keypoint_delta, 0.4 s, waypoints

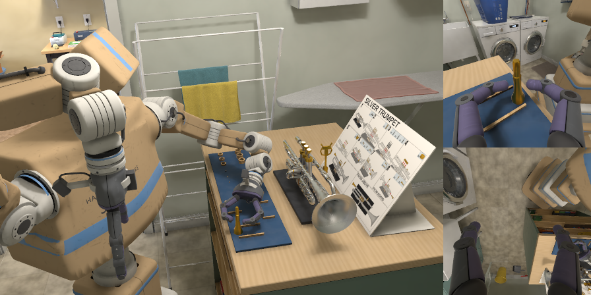R -200 465 596, 0 100 0, -17 0 99, 126, tips 0 -74 146, 0 74 147. L 1 737 1001, -34 31 -89, -93 0 36, 27, tips 0 23 130, 0 -21 130. Base. Camera 784, -3 44 90, 100 6 0

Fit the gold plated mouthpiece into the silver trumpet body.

R500500500500500500500500500 L500500500509500497492500504t500495500i500504500 B500500500
